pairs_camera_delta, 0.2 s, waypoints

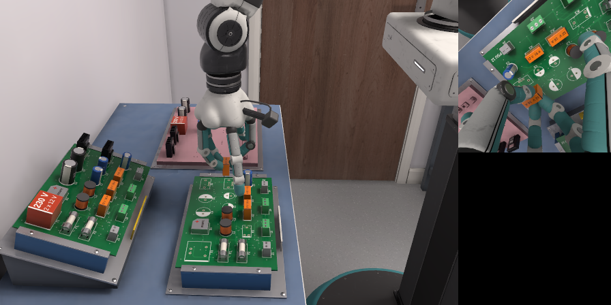R -7 17 799, 1 86 51, -100 -1 5, 10, tips 0 -13 146, 89 -29 145, 7 11 146, -8 11 146, -98 -31 142. Base. Camera 516, -1 -86 -51

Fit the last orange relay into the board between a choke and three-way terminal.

position x=+15 y=+23 z=-49 rotation rx=-0.4 ry=+0.0 rz=-0.1 grip=-10 thumb thumb_x=+0 thumb_y=+14 thumb_z=-9 index index_x=+0 index_y=+0 index_z=+0 middle middle_x=-5 middle_y=-11 middle_z=-7 ring ring_x=+6 ring_y=-10 ring_z=-7 little little_x=-2 little_y=+0 little_z=-2 | base forward=+0 left=+0 turn_left=+0.0
